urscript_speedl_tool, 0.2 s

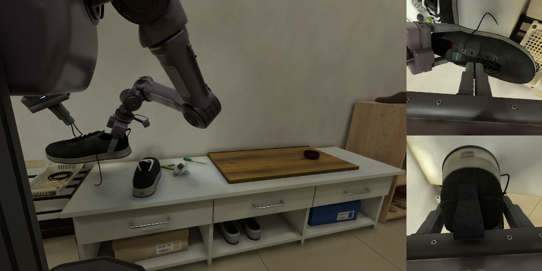R -365 240 752, -47 88 12, 25 26 -93, 81. L -456 126 650, 25 85 47, -88 40 -26, 2. Base. Camera 808, 1 25 97, 100 -2 0

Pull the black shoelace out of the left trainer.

speedl(in_tool([0.000, 0.000, 0.000, 0.00, 0.00, 0.00]), a=5) # right
rq_move(89) # right
speedl(in_tool([0.009, 0.003, -0.101, -0.09, 0.23, 0.73]), a=5) # left
rq_move(246) # left
set_base([0.000, 0.000, 0.00])
